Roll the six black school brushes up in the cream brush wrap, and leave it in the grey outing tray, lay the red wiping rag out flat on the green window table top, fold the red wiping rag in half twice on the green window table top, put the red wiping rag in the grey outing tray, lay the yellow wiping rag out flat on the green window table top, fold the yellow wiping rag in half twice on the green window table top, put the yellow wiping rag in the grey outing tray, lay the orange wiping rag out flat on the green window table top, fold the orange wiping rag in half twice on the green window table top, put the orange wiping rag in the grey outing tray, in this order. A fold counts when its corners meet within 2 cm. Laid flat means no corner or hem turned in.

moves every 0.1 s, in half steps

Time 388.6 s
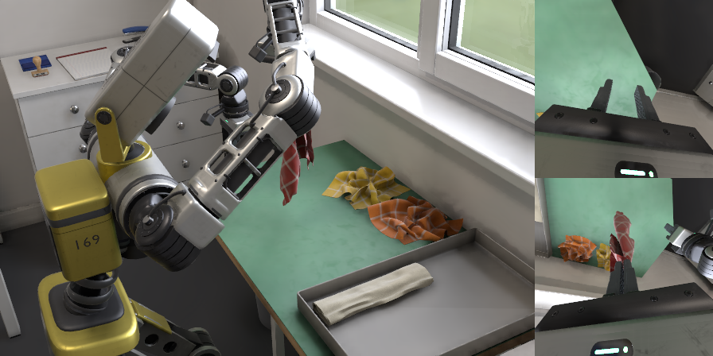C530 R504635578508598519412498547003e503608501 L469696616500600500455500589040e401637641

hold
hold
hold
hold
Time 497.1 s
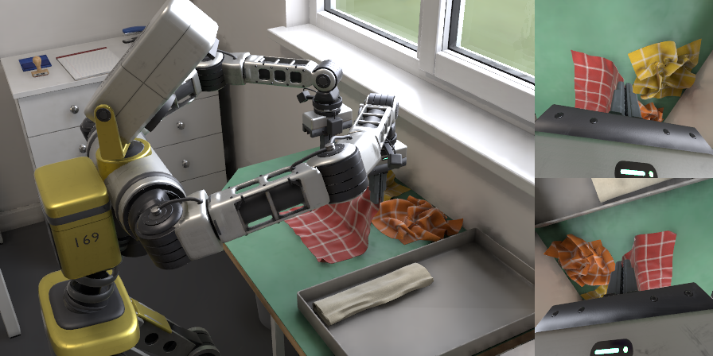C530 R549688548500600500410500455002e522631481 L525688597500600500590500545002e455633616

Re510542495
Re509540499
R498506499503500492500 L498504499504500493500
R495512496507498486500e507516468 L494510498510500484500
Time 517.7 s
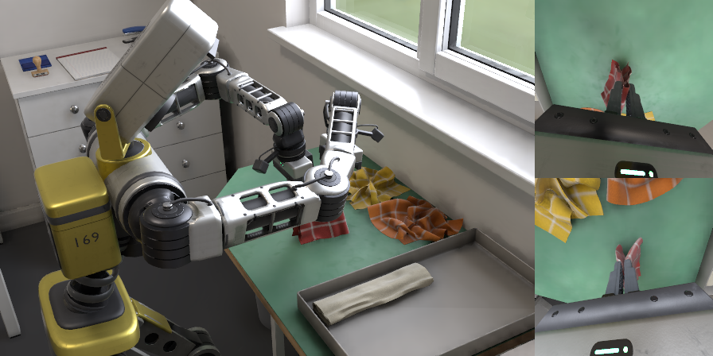C530 R528694570491600496545500410004e517653504 L505694560509600504455500589010e457639615

R481464519 L482464517e482482515
R477470524 L478470522
R474476527499500502500 L474474527
R471484528 L471484528500500500500
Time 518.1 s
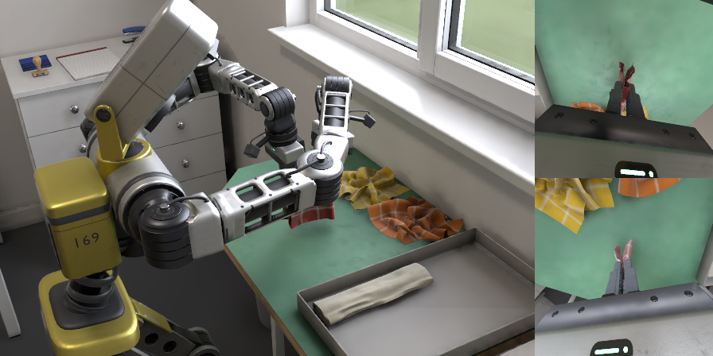C530 R523688575491599495545500411004e515647508 L501688564509600504455500589010e452636620

R471490530 L471490528
R471496528 L471496528
R474500527 L474500527502500501500
R476502526 L475502523
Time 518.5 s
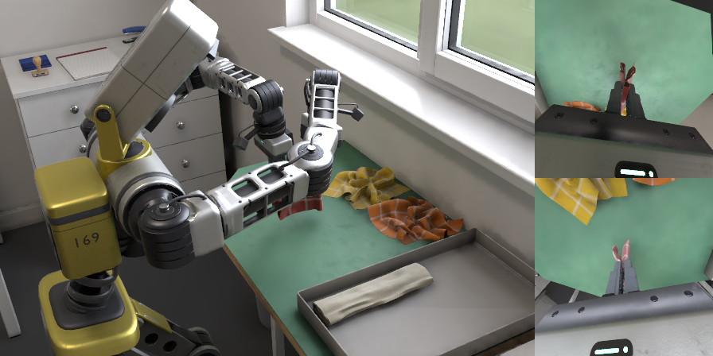C530 R517687581490599495545500411004e510646514 L495687570509599504455500590010e446636625

R480504523 L478502522
R483504519499500502500 L481502519501500498500
R484504516 L487504514
L493502508
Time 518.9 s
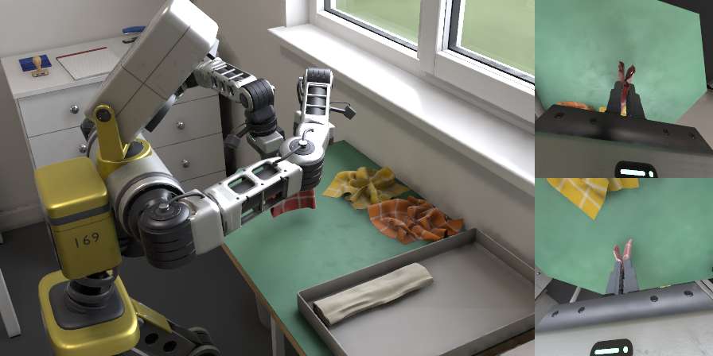C530 R513687585490599495545500411004e507646518 L491687574510599505455500589010e441636629

hold
L500500500
R500500500
hold
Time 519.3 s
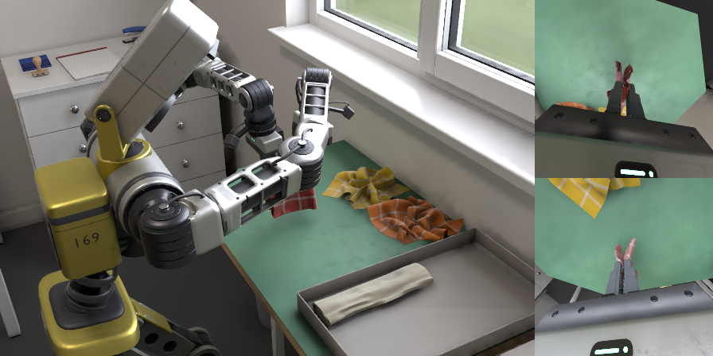C530 R513687585490599495545500410004e507646518 L490687575510599505455500590010e441636629

hold
hold
hold
hold
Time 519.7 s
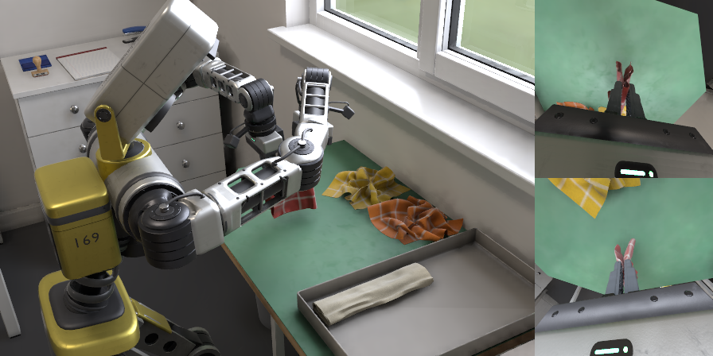C530 R513687585490599495545500410004e507646518 L490687575510599505455500589010e441636629

hold
hold
hold
hold
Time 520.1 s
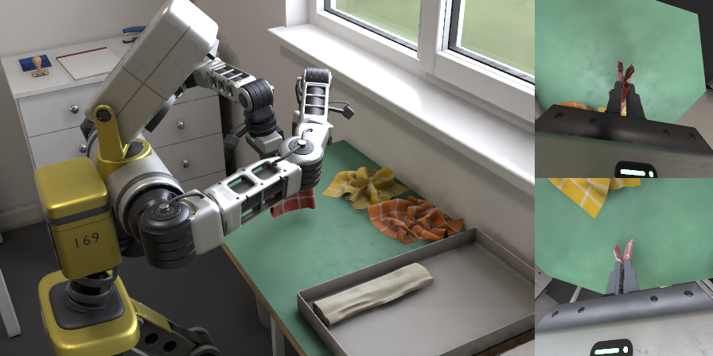C530 R513687585490599495545500411004e507646518 L490687574510599505455500589010e441636629

hold
R503502499511500506500 L501500498513500505500
R503502497523500512500 L501502496524500510500
R505506491528500516500 L503506491532500513500
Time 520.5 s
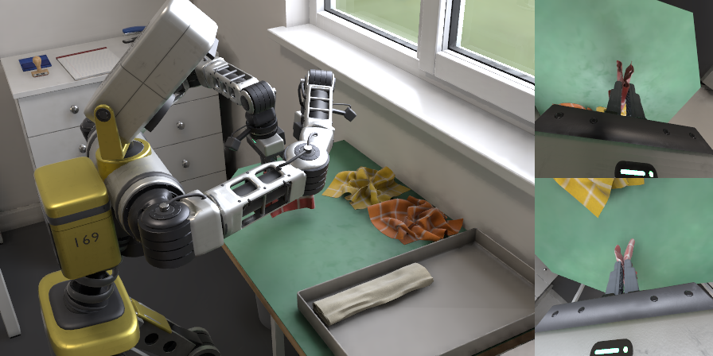C530 R513688585485599503545509411004e511648514 L491687574507599513456491589010e445634626

R505508491530500519500 L503510491532500513500e552476448
R506512487530498519500 L507512486532500513500e550466441
R511516480528498516500 L509514480530500512500e549464430
R513518475525500513500 L511518474526502511500e547468425
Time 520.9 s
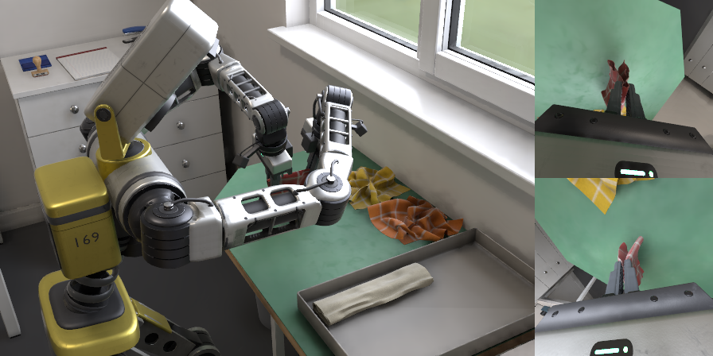C530 R515690582473594523543533416004e518657501 L492690571497593536458467584009e457628613

R515520469521500512500 L515520469522502510500e543476424
R519522462518500510500 L517522462518500508500e542494426
R523524457514500509500 L521524457515500505500e538510431
R523526457508500507500 L521528457509500503500e533520440
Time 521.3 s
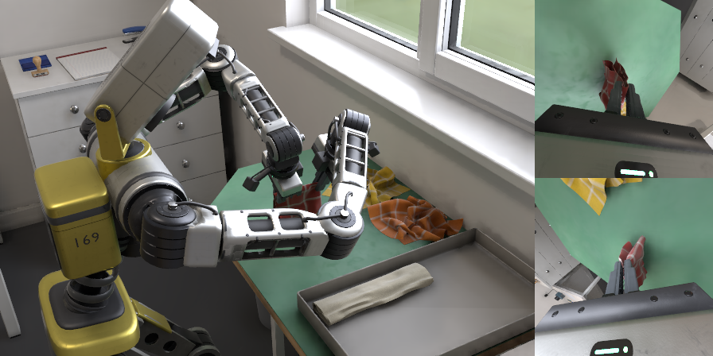C530 R518695575466587535539547421004e522665487 L496695564492587549460452578009e466627597

R521530457505500504500 L521530457506500502500
R521536458504500501500 L521534457
R520540460504500501500 L521538458502502501500
R519540464 L517540463
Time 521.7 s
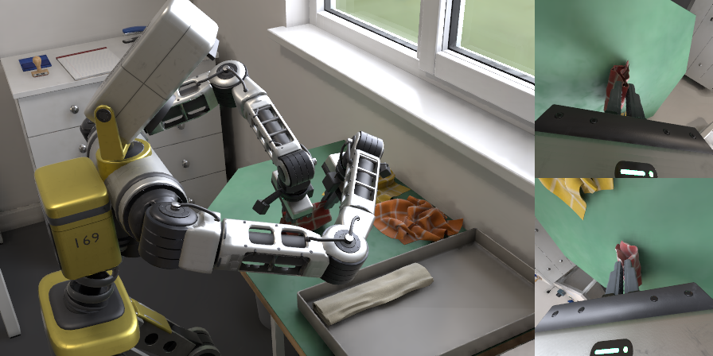C530 R523702566465585538538551423004e523671477 L500702555490585552461449577009e471632585

R517538468 L515540467
R514538471 L514538471500500500500
R513536473 L513536473
R512532477 L510532478
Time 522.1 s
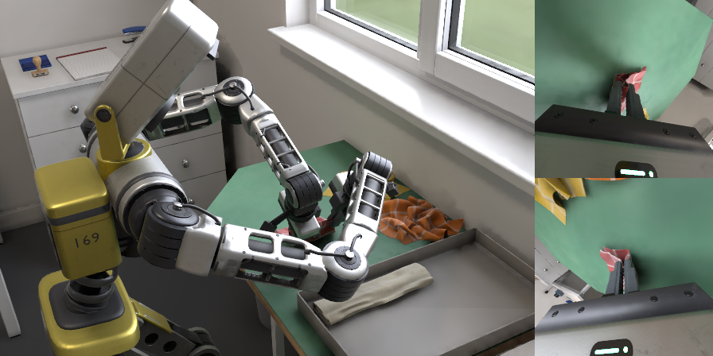C530 R526710559464585539538551423004e522675471 L504710548490585552462448576009e474639578

R510526482 L508528482
R506522487 L507522486
R506516489 L506516487
R505510491 L503510491
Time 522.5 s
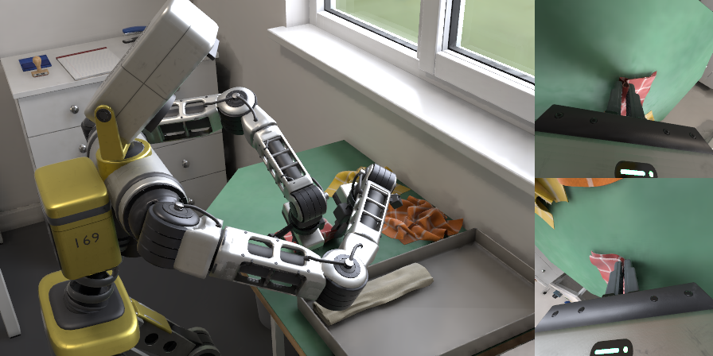C530 R528715556464585539538551423004e521676468 L505715545490585552462448577009e475643574

R504506493 L503506492
hold
hold
R500500500
hold
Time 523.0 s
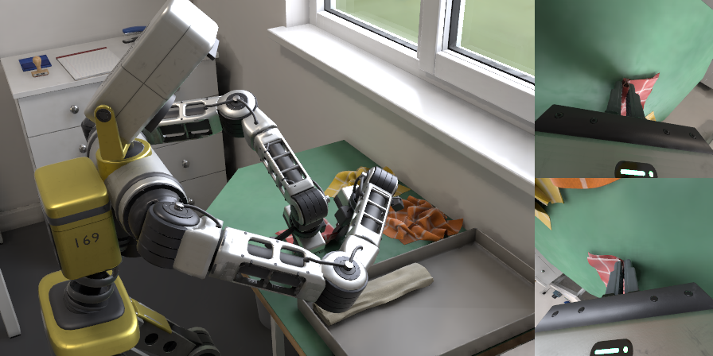C530 R528716555464585539538551423004e521677467 L506715544490585552462448577009e475644573

R500500500500500500514 L500500500500500500510
R498496506 L499498504500500500509
R494494511500500500524 L496496507500500500514
R494492513 L494492511
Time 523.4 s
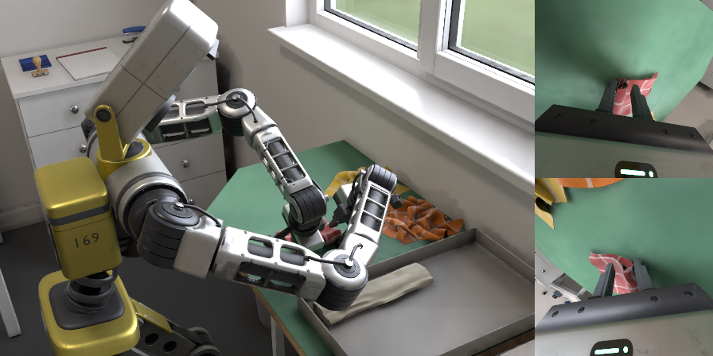C530 R528715556465585539538551423033e521676468 L505715545490585552462448577033e475643574

R494494513500498500515 L495492513500500500522
R493490514 L495492515
R494494511 L495494513
R496494507
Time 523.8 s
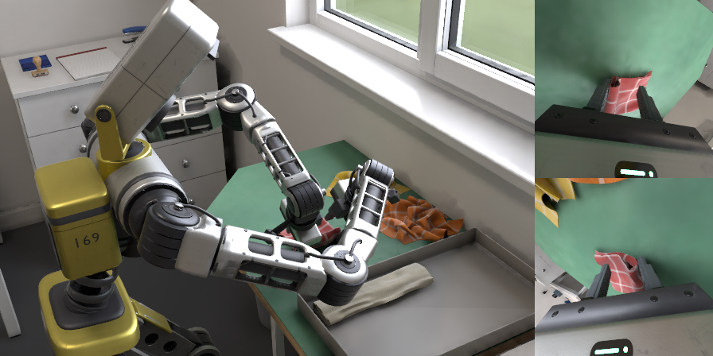C530 R526713559464585538539551423048e522676470 L504713548491585552462449577048e475641577

L497496501
R504496495496500499500 L503496492496500499500
R507494486492500497500 L507494486493500496500
R508492482491502495500 L510492482491500495500
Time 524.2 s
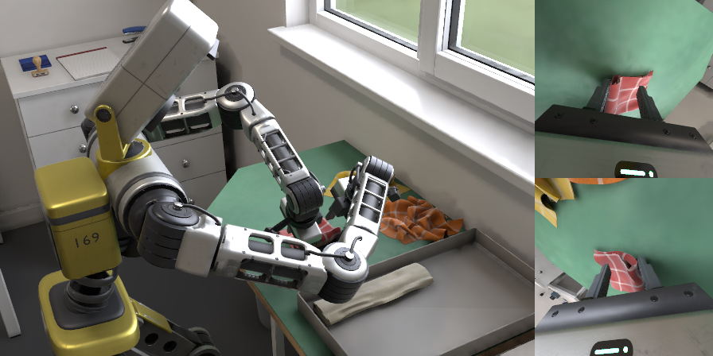C530 R527712557465587535540548421048e522674471 L505712546492587549461452578048e475641577

R508492482491502495500 L508492482489500494500
R510492482491500497500 L508492484489500496500
R510492482491498497500 L508492484491500497500
R508494482491500495500 L510494482491500495500
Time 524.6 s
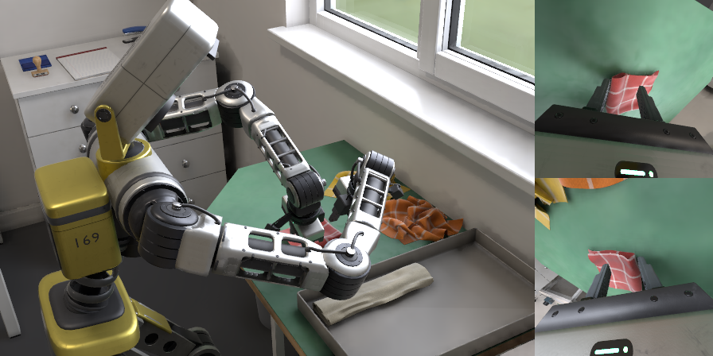C530 R529710554468590530541541419048e523672470 L507710542495590543459459582048e474640578

R508492482491500495500 L510494482491500495500
R508492482491500495500 L508492482491500495500
R510492484491500495500 L508492484491500495500
R508488490492502493500 L502484488491502497500
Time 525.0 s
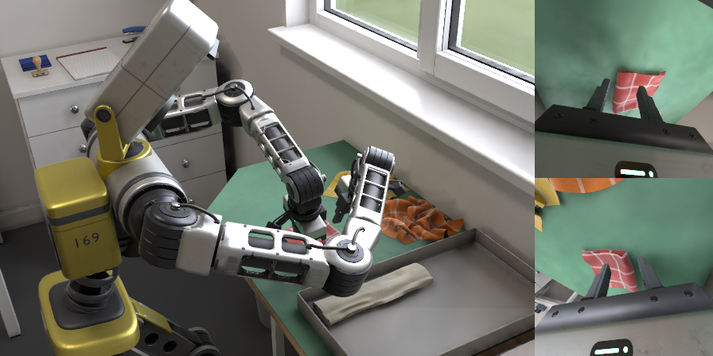C530 R531709550472593524542534416048e524669469 L508709539498593537458466584048e474640579

R506482494492504493497 L495474496491506497500
R506476496492506491500 L487468502491508497500
R510472495492506491500 L483464507491508497497
R515470494494506492500 L475464512490508499500
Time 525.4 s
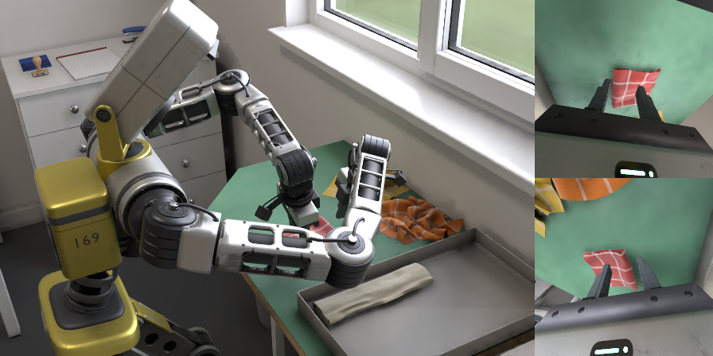C530 R533703549479596520540527413045e524666470 L505702539503595530462473589045e472636585

R517468493494504492500 L468464521492508499500
R520470492493504489500 L462470529492506499500
R523470493493506489496 L458476536492506497500
R524476491494506492500 L454480541491508497500
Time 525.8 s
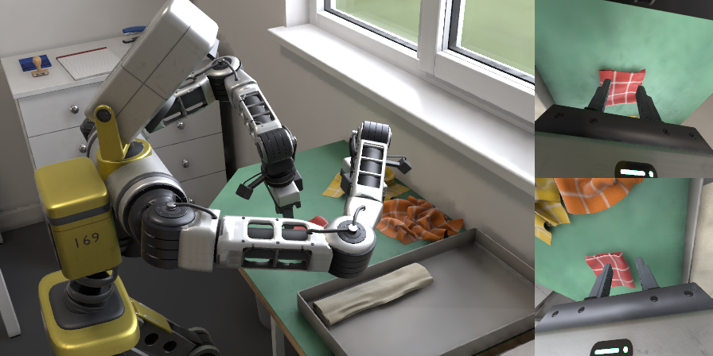C530 R537697547487598516539520410041e525661471 L497695546506597524467480592045e467632597

R523478493494506492500 L454484543492508499497e462486567
R522484493492506491500 L455490544492508499500e459490564
R516488495494504492500 L456494542492508499500
R510494497496502494500 L458496543490506499500
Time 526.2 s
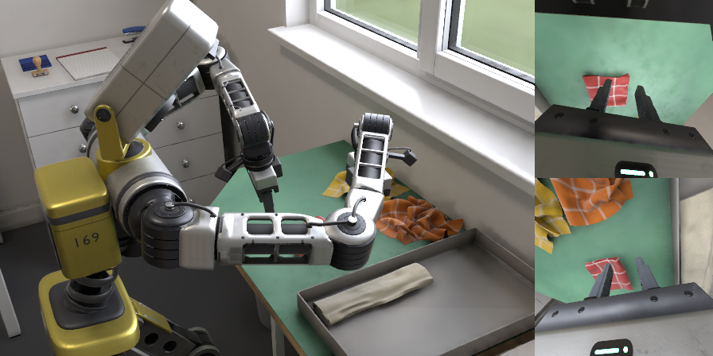C530 R541694546493599513537514408041e526657472 L487693555509598517472486595042e458630611

L461498540491506497500
L464502536492508497500
L468502531492508499500
L474500527492506499500
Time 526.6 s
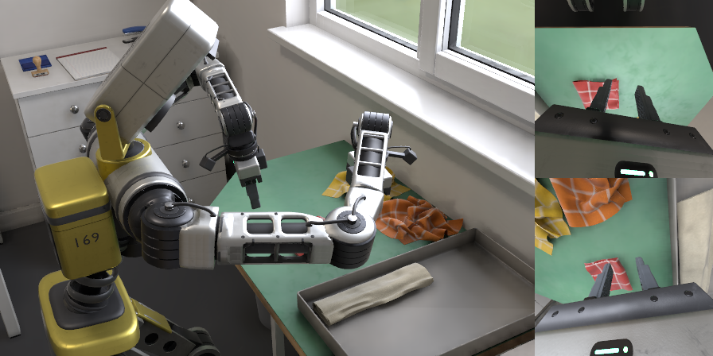C530 R541694546494599512537513408041e526657472 L480693562511599509477494597042e448632623

L480500523492506497500
L489502513
L496502505497502501500
hold
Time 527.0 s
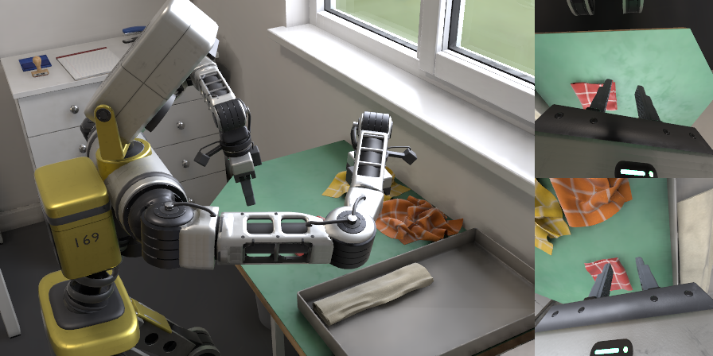C530 R541694546494599512537513408041e526657472 L478694565512599506480497598042e443634627

L500500500500500500500
hold
L499498502500498500500
L496496518499492502500
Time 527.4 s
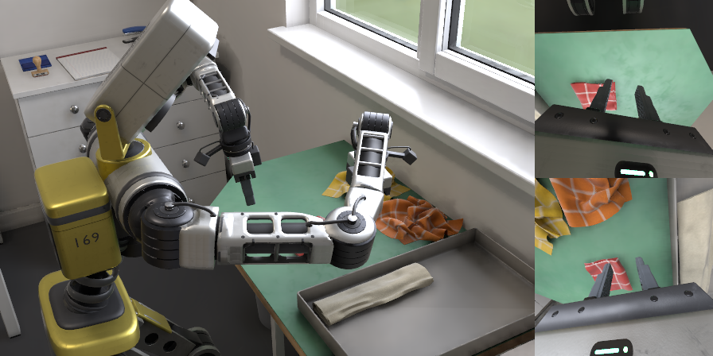C530 R541694546494599512537513408041e526657472 L478693565512599506479497598042e442634627

L493496533497484503500
L492494548497480503500
R497500501 L493492559497480503500
R487500502 L496492568497480503500e439502530
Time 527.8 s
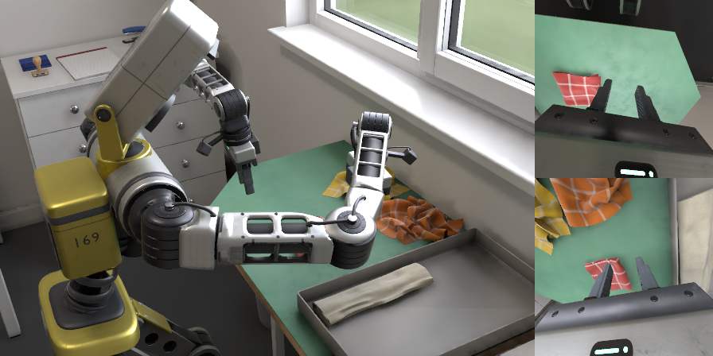C530 R541694546494599512536513408041e526657472 L476692576509599505465499594042e434635633

R473500504497498497500 L499492576497478503500
R464502507 L506492580497478503500
R456502510496498499500 L514494583499480504500
R450506510496496499500 L525496582498480506500
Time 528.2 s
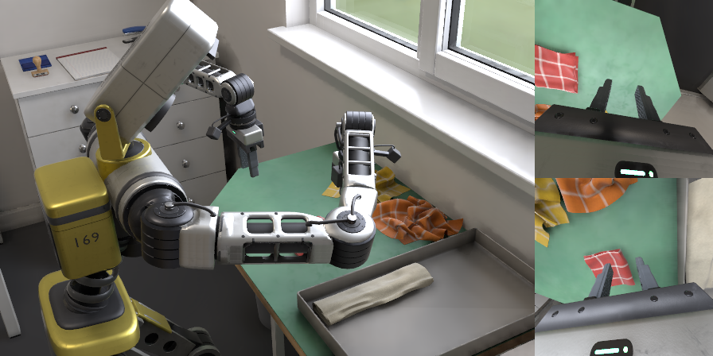C530 R533694548495599509538511408041e526657473 L478690593506600504451500587042e421637638

R445508513496496499500 L532498581496480505500
R440510515496498499500 L538500574497480503500
R437512517496498499503 L543500567499480502500
R437518519496496499500 L545502555499480502500
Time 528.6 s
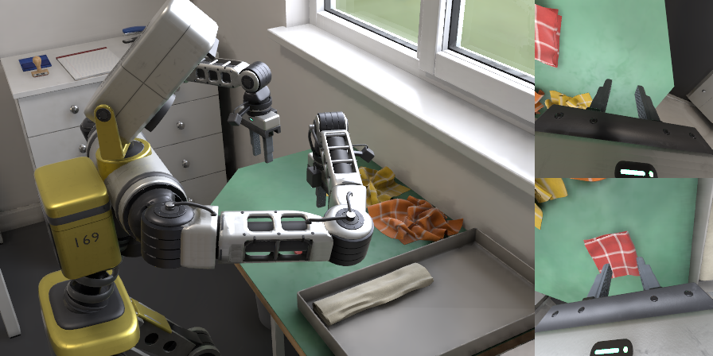C530 R520696551497600507540508409044e525659476 L486690608503600502439500579042e419639639

R439524519496498499500 L543504546497478503500e523498493
R440528522496498499500 L538504538497478503500e524492491
R444532521496498499500 L533502528497482501500e522496493
R451536519496496499500 L520500515499488502500
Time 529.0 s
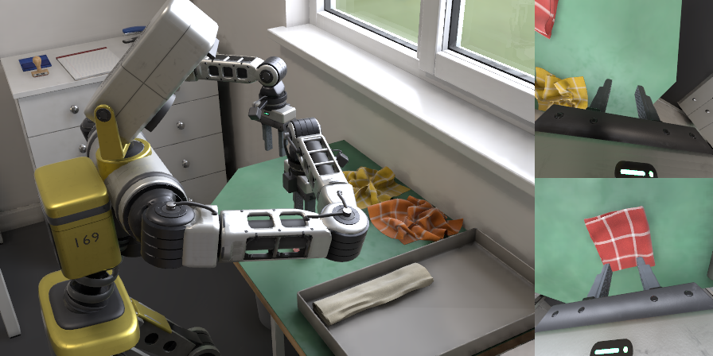C530 R508703555498600504542504409044e524661483 L494691616500600500428501569042e424638637

R458540517496496499500 L506500506
R470542515496498499500
R480540510497498497503
R487538506497498497500
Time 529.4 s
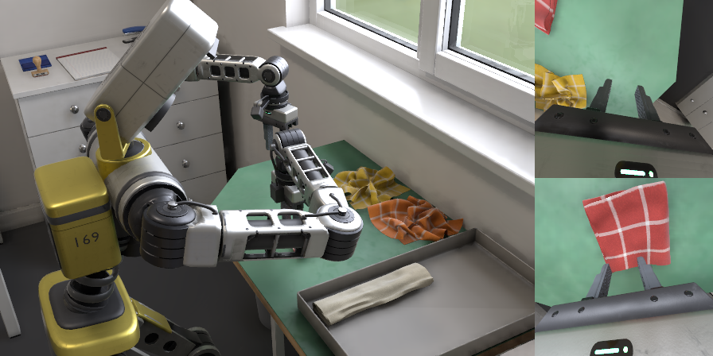C530 R502711558500600501544501410047e522665488 L494691616500600500427500568042e425638637

R492532504496498499500
R497522501498498499500
R500514500
R501512498
